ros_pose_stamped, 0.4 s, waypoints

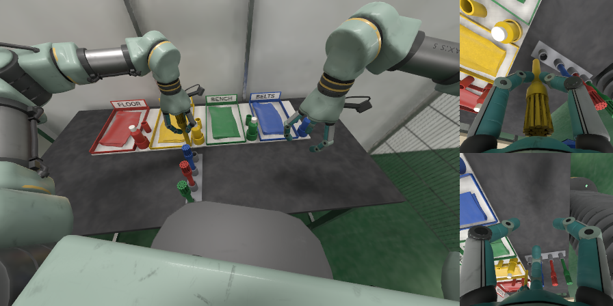R 435 -159 1059, 0 0 -100, -88 48 0, 62, tips 0 -39 146, 33 20 146, -34 19 146. L 483 233 1000, 0 -1 -100, -27 -96 1, 12, tips 0 14 146, 11 -6 146, -13 -8 146. Base. Head 8 52. Camera 101 11 1384, 61 9 -79, 14 -99 0
right_pose: {position: {x: 0.4348, y: -0.1593, z: 1.0591}, orientation: {x: -0.512, y: 0.859, z: 0.001, w: 0.002}}
right_gripper: {position: 0.0617}
right_thumb: {thumb_x: 0.0000, thumb_y: -0.0390, thumb_z: 0.1463}
right_index: {index_x: 0.0333, index_y: 0.0198, index_z: 0.1462}
right_middle: {middle_x: -0.0337, middle_y: 0.0195, middle_z: 0.1463}
left_pose: {position: {x: 0.4829, y: 0.2330, z: 1.0000}, orientation: {x: 0.991, y: -0.137, z: 0.000, w: 0.003}}
left_gripper: {position: 0.0121}
left_thumb: {thumb_x: 0.0000, thumb_y: 0.0139, thumb_z: 0.1460}
left_index: {index_x: 0.0112, index_y: -0.0061, index_z: 0.1465}
left_middle: {middle_x: -0.0135, middle_y: -0.0077, middle_z: 0.1465}
base: {forward: 0.0000, left: 0.0000, turn_left: 0.000}
head: {pan: 0.141, tilt: 0.908}

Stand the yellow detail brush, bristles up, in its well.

right_pose: {position: {x: 0.4349, y: -0.1592, z: 1.0591}, orientation: {x: -0.512, y: 0.859, z: 0.001, w: 0.002}}
right_gripper: {position: 0.0620}
right_thumb: {thumb_x: 0.0000, thumb_y: -0.0391, thumb_z: 0.1461}
right_index: {index_x: 0.0333, index_y: 0.0199, index_z: 0.1461}
right_middle: {middle_x: -0.0339, middle_y: 0.0195, middle_z: 0.1463}
left_pose: {position: {x: 0.5696, y: 0.2914, z: 1.0084}, orientation: {x: 0.991, y: -0.137, z: 0.002, w: -0.001}}
left_gripper: {position: 0.0004}
left_thumb: {thumb_x: 0.0000, thumb_y: 0.0022, thumb_z: 0.1400}
left_index: {index_x: -0.0056, index_y: 0.0029, index_z: 0.1362}
left_middle: {middle_x: 0.0033, middle_y: 0.0015, middle_z: 0.1368}
base: {forward: 0.0000, left: -0.0001, turn_left: 0.000}
